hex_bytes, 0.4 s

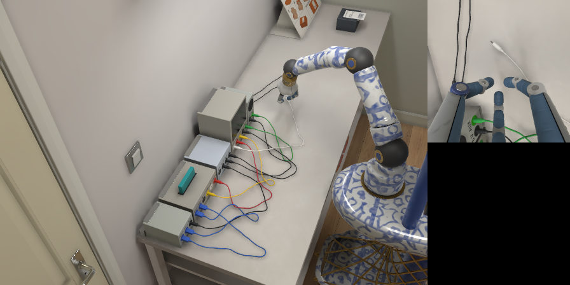R 219 1369 1622, -6 92 38, 34 38 -86, 21, tips 0 -18 147, 16 9 146, -16 9 146. Base. Camera 2287, -6 71 70, 100 8 0

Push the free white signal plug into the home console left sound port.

9EC6E4A4A6E87809ABD97800800800800800800800800800800800800
